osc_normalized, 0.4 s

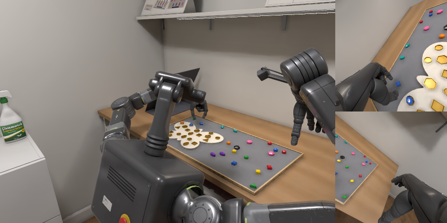R 436 -275 245, 0 0 -100, 100 0 0, 96, tips 15 -12 123, 21 106 124, 4 106 125, -13 107 122, -28 104 102. L 656 331 59, -1 1 -100, -86 51 1, 20, tips 15 -23 124, 15 -72 125, 7 -43 74, -10 -40 66, -22 -39 59. Base. Camera -215 -515 561, 58 73 -36, 77 -63 -6

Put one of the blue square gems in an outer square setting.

[-0.002, 0.000, 0.001, 0.000, 0.000, 0.000, -1.00, 0.000, 0.000, 0.000, 0.000, 0.000, 0.000, 0.000, 0.000, 0.000, 0.000, 0.000, 0.000, 0.000, 0.000, 0.000, 0.031, -0.018, -0.069, 0.001, -0.006, -0.023, 0.59, 0.000, 0.000, 0.000, 0.000, 0.000, 0.000, 0.000, 0.000, 0.000, 0.000, 0.000, 0.000, 0.000, 0.000, 0.000, 0.000, 0.000, 0.000]
